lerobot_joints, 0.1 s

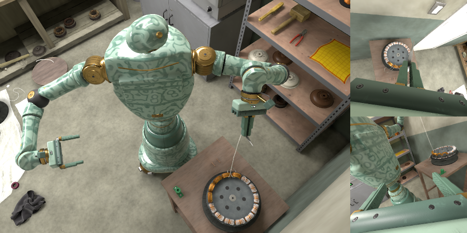R joints 24 72 -25 86 -71 122 -131, 350 -345 319, -23 96 -18, 97 20 -13, 110. L joints 85 73 -35 123 130 -123 -80, 422 345 520, 63 -10 -77, 13 -97 23, 7. Torso joints 403. Base. Camera 809 109 1380, -48 -1 -88, 6 100 -5
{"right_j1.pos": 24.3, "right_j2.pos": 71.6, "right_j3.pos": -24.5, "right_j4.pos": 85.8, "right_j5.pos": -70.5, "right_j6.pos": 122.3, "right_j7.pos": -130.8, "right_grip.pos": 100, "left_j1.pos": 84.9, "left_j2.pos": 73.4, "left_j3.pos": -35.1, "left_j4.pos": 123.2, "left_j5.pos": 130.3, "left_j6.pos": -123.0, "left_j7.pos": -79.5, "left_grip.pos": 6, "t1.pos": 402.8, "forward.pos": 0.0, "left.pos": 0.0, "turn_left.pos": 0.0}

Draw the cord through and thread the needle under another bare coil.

{"right_j1.pos": 24.3, "right_j2.pos": 71.6, "right_j3.pos": -24.5, "right_j4.pos": 85.8, "right_j5.pos": -70.6, "right_j6.pos": 122.4, "right_j7.pos": -130.8, "right_grip.pos": 100, "left_j1.pos": 94.2, "left_j2.pos": 72.2, "left_j3.pos": -34.9, "left_j4.pos": 119.9, "left_j5.pos": 136.6, "left_j6.pos": -128.0, "left_j7.pos": -76.5, "left_grip.pos": 0, "t1.pos": 402.8, "forward.pos": 0.0, "left.pos": 0.0, "turn_left.pos": 0.0}
